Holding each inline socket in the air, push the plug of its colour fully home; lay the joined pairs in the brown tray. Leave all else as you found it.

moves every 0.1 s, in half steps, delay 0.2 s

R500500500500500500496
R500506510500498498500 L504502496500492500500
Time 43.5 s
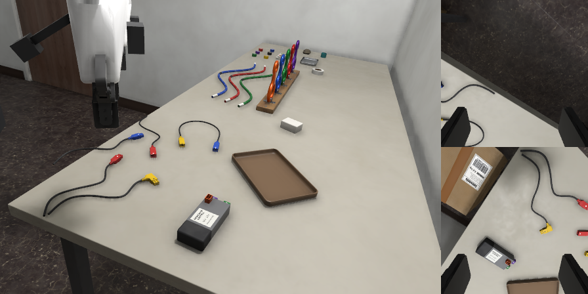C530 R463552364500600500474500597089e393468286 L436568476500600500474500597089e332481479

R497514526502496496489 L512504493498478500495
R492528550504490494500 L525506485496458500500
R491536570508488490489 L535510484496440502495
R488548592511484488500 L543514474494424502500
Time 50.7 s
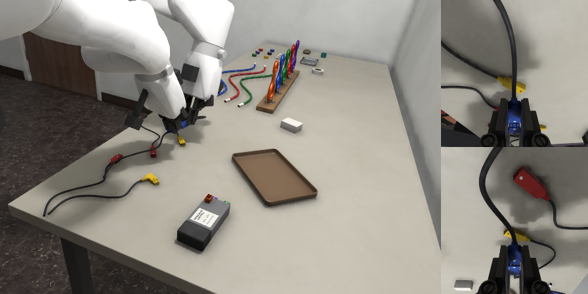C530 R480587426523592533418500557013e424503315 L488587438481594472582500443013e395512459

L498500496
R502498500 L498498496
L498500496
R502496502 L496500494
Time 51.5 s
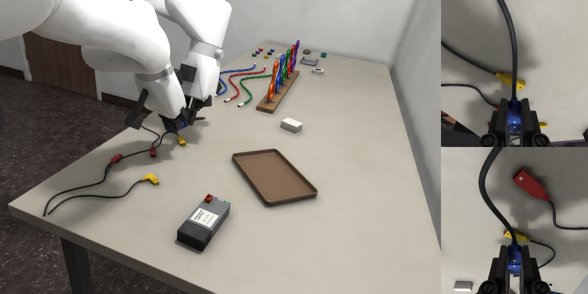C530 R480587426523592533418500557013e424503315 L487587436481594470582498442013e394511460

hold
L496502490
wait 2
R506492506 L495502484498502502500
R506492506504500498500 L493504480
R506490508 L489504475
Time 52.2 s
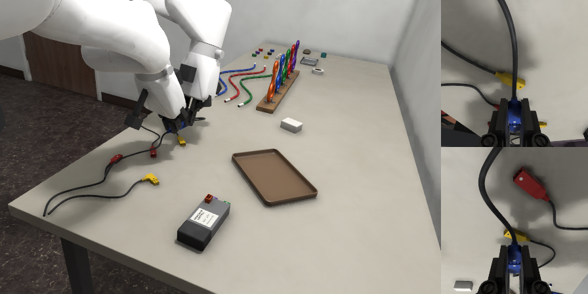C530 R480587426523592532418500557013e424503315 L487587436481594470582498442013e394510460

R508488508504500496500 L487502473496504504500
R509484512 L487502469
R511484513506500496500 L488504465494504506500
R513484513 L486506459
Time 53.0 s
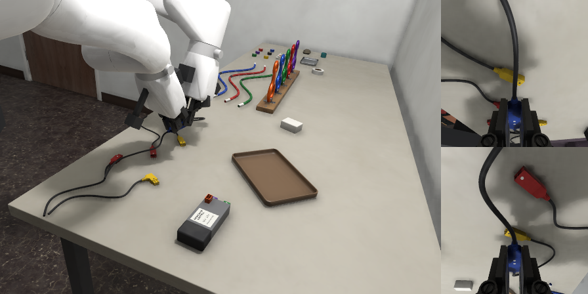C530 R480586426523592533418500557013e424503314 L486586434481594471581499442014e393510460

hold
hold
R507490512504500496500 L489508475496502504500
R506496510502498498500 L495506488498500502500
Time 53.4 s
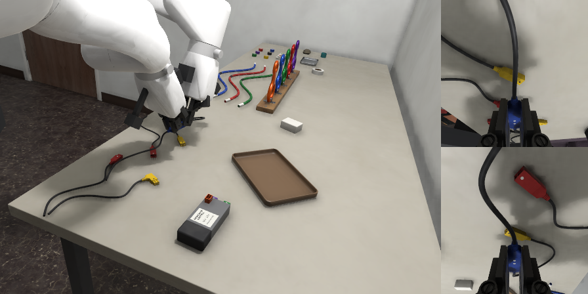C530 R480586426523592533418500557013e424502314 L486586434481594471581499442013e393509460

R502502506500498498500 L498506502498498500500
R500506500498498500500 L502504508500498498500
R498506500 L502502510
hold
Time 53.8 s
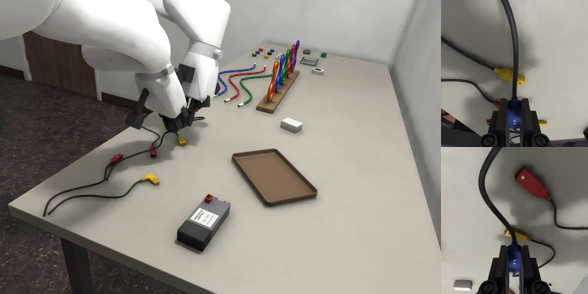C530 R480587426523592532417501556013e424503315 L486587435481594470582498443013e393509461

R498504498
hold
hold
R498504496500500500511
hold
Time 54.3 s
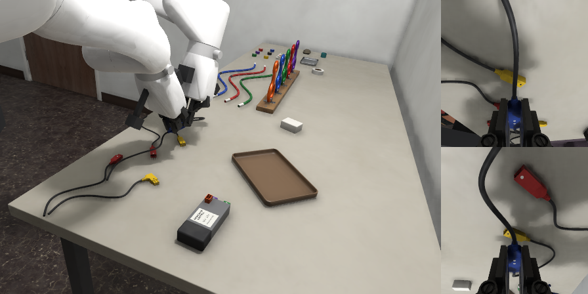C530 R480587426523592532417501556013e424503315 L486587435481594470582498443013e393509461

hold
hold
hold
hold
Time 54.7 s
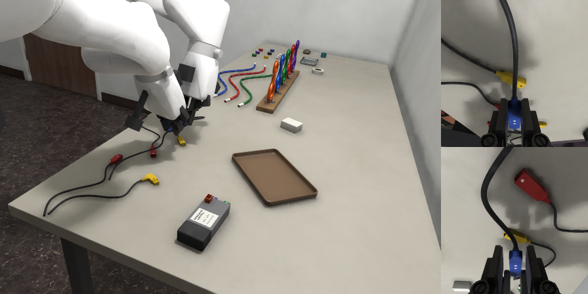C530 R480587426523592532417501556025e424503315 L486587436482594471582498443013e393509461

R496490496
R493472488
R489462477498510502500
R484468465496526506500
R478488449491548512500 L510500496502496496500
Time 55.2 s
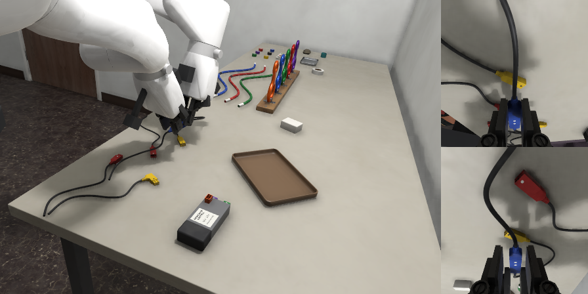C530 R479584424523592532418501557025e422499313 L486587436482594471582498443013e393509461

R479498433487570511500 L529498489502488490500
R477504421486584509500 L553496476503478484500
R474508417488592505500 L578496467503468476500
R478508415488596497500 L600496456503458468500e511498474
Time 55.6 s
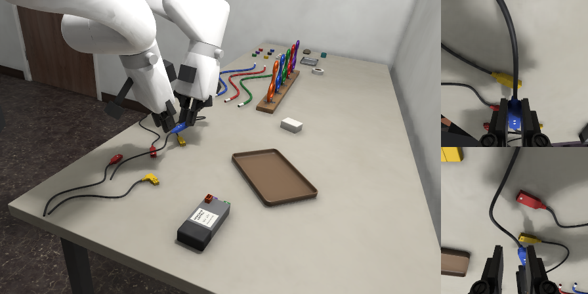C530 R475581413526595517445500583024e415491312 L490586434487595471585495447013e393509460

R476506415488596491500 L614496451500452462500e513502469
R474506417489594485500 L624496447496448458500e517516469
R476504415491594480500 L626502452492446458500e523538471
R478506419491588476500 L622506453488450457500
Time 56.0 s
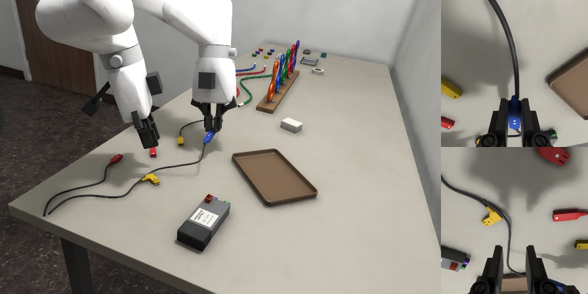C530 R470583396531595491508506599024e407485313 L510586425516595472594477474013e397512454

R477504429493578474500 L608504455488458461500e527564469
R482504443493562476500 L588502464487468467500e523574479
R488504457495544480500 L563504475489476475500e517574489
R491502474497526486500 L538502490493484484500e508554496
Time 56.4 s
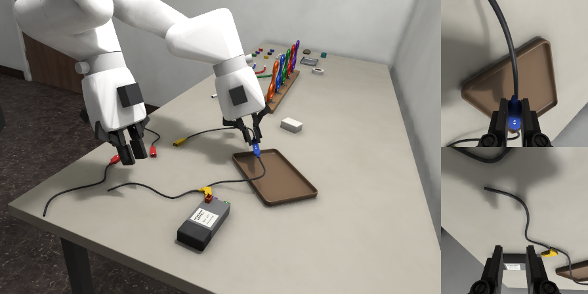C530 R465583380534588468563504577024e401483314 L533587416547585476588453506013e403525447

R497500488 L518498497
L506498502
R500500500498500500500
hold
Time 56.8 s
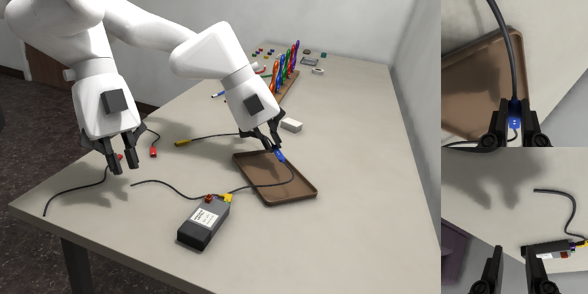C530 R464584376535585461575499566024e400483314 L540587414557579477582445516013e404532447

hold
R520500505502492508500 L502512498
R544500506505482518500 L504524494e502530496
R578500507511470531500 L502538490e504542496
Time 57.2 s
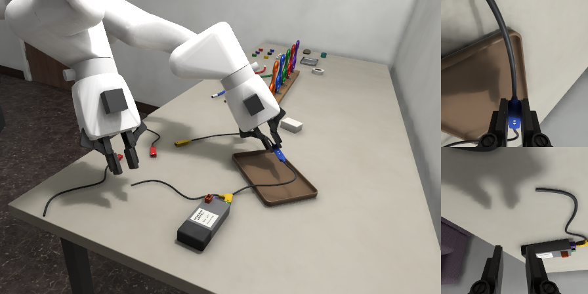C530 R464584376535585460575500566025e400484315 L540587414557579477582445516013e404532447

R596502510514460539497 L502536494e502542496
R617498515520450543500 L504526500e500532496
R628498514524444543496 L500524502e500524498
R624498513526444539500 L500514498
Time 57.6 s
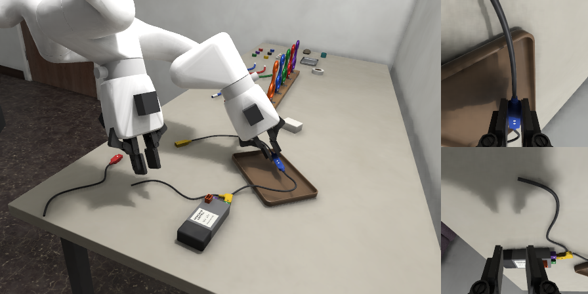C530 R480584378523594473556509582022e412488312 L541593413557579477582445516013e404540446

R608498511525450531500 L500504500500498500510
R578498509521464523500
R556498508515476515500
R530500503510488506500
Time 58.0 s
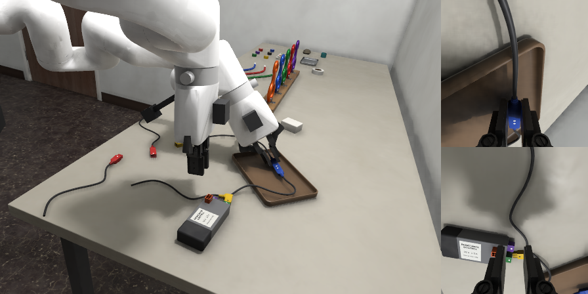C530 R502583381505600494521505598020e427502309 L541596413557579477582445517017e404541446

R510502504504494502500
L500500500
L500498500
L500484498
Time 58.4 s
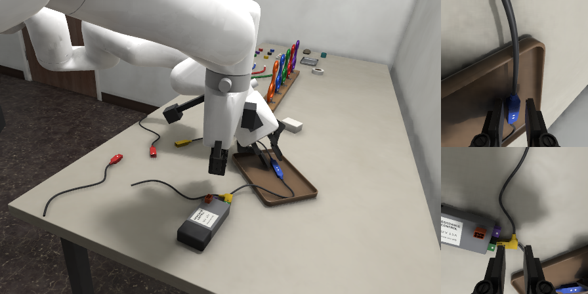C530 R508583382500600500512500599020e430507309 L541596413557579477582445517023e404541446

L498466498500502500500
L492450504500502504500
L477452511500502510500
L445468522501504520500
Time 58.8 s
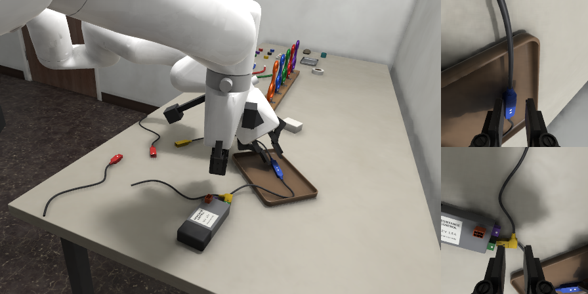C530 R508583382500600500512500599020e430507309 L541591412557579477582445516023e404538448

L414486534503506530503
L396498547502508538500
L388502543502510542500
L382510543502510544500
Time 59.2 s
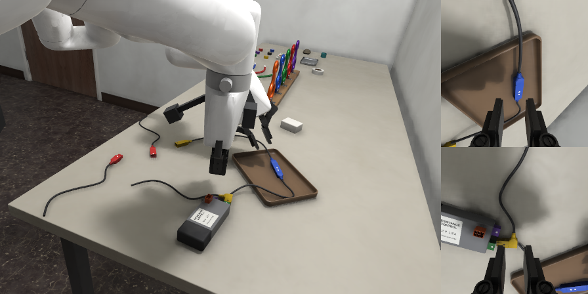C530 R508583382500600500513500599020e430507309 L528586418544587477590458514026e399527461

L386514545500510542500
L398518542500510538500
L416516532500508534500
R500500498 L439508519499506524500
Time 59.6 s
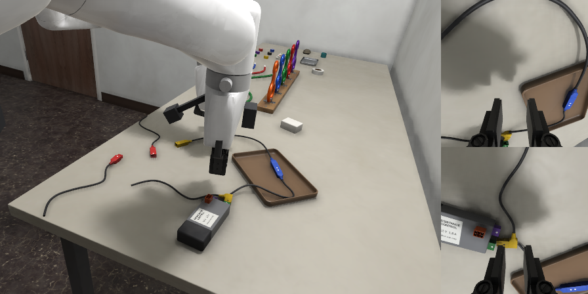C530 R508583382500600500512500599020e430507309 L505588427517596476598484508026e392520471

L457508514499504518500
L475506513
hold
hold
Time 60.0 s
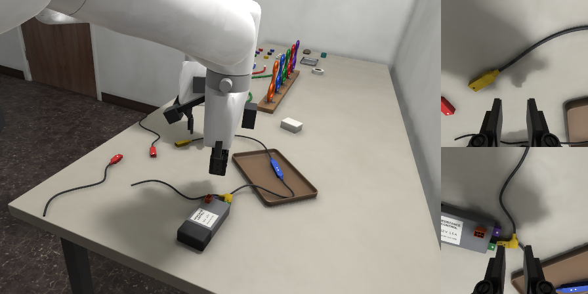C530 R508583381500600500512500599020e430506309 L494590432502597476600499504026e390519473

hold
hold
R500516502 L498500500502514500500
R500534500500498500500 L496500502502528500500
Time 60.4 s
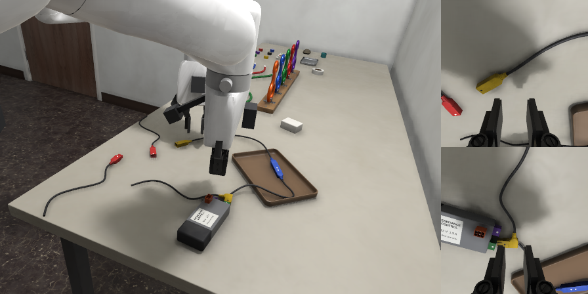C530 R508583381500600500513500599020e430506309 L494590432501597476600500504026e390519473

R500552498500496500500 L492500502504546500500
R502554498500496500500 L488502503504560500500
R504546500 L486500505502574500500
R500544502 L486500507502582502500
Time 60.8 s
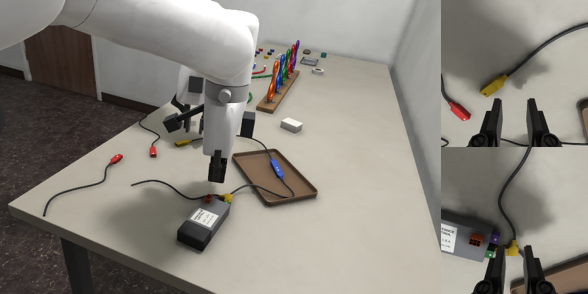C530 R508590381500600500511500599020e432509310 L492590432496597478598500481026e392520471

R500534502 L486500505500576502500
R500526500 L488498501498566502500
R500516498 L490500506498548504500
R500516496500500500480 L494500502498534504500
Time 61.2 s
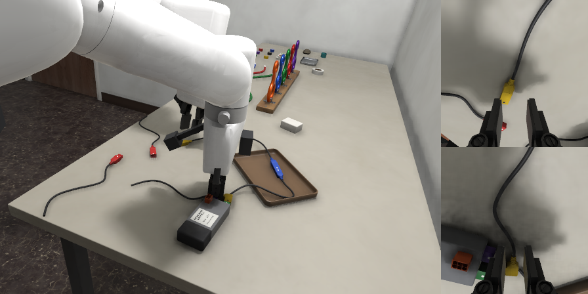C530 R508598382500600500510500599020e432512310 L489590433485597483574500433026e395522466

L496500498500518502500
hold
hold
R500506498 L500500500500500500500
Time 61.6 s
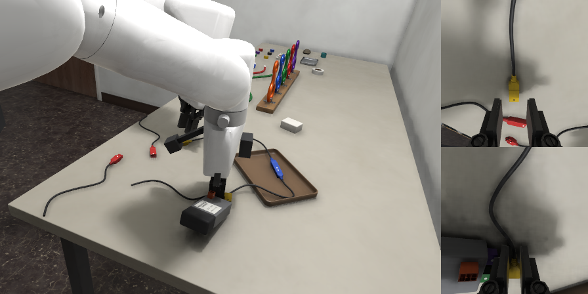C530 R508599382501600500510500599005e432512310 L488590434480597486559500419026e397523463

hold
hold
hold
R500510498
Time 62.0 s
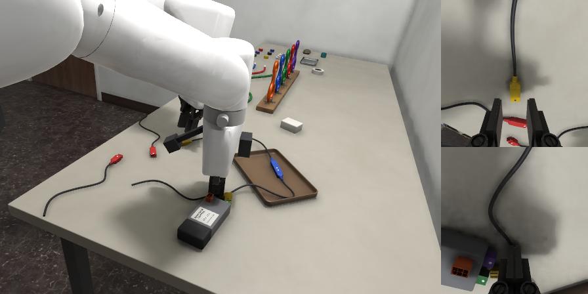C530 R508598382501600500510500599000e432511310 L488590434480597486559500419026e397523463

R500506504
R497502514500498502500
R489496530500494502500
R478490539500490500500
R464486534500486500500
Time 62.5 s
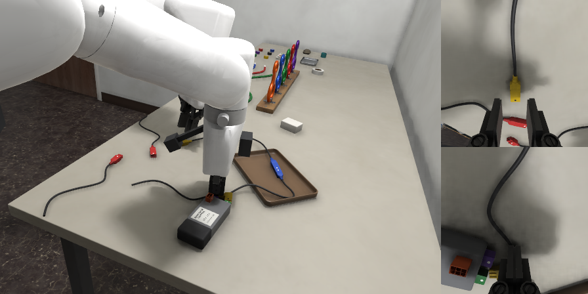C530 R508598383500600500510500600000e432514312 L488590434480597486559500419026e397523463

R467484521500486498500
R480492507
hold
hold
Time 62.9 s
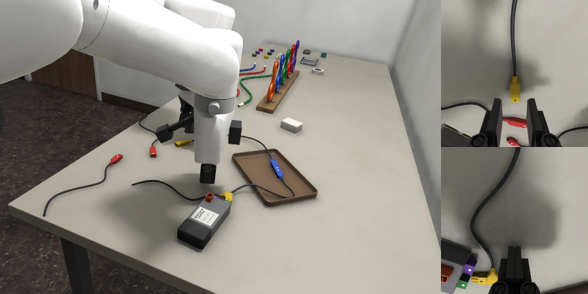C530 R502596389501600500501500600000e430511313 L488590434480597486559500419026e397523463

hold
R509496488500500500519 L500500500
R519494479
R529492469500502500500
